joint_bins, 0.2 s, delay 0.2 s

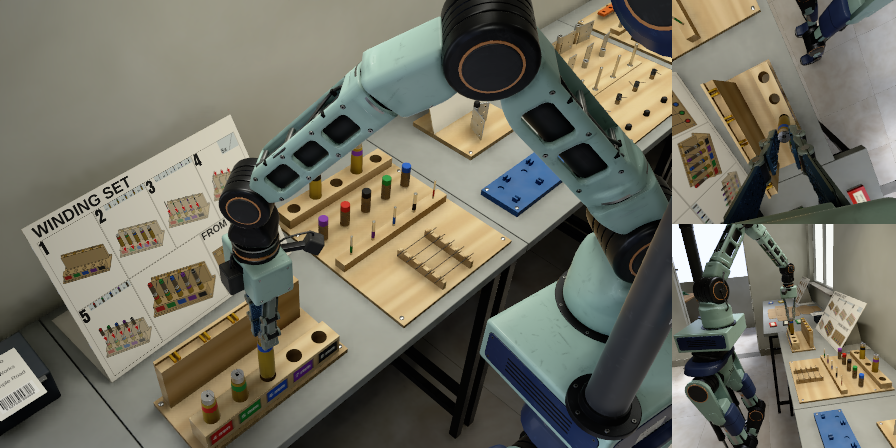R joints -63 36 -12 104 10 41 136, 319 395 165, 1 0 -100, -100 0 -1, 19. Torso joints 427. Base. Camera -303 677 1049, 60 -39 -70, -54 -84 1

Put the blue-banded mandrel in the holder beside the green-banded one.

129 135 130 129 130 121 126 0 128 128 128 128
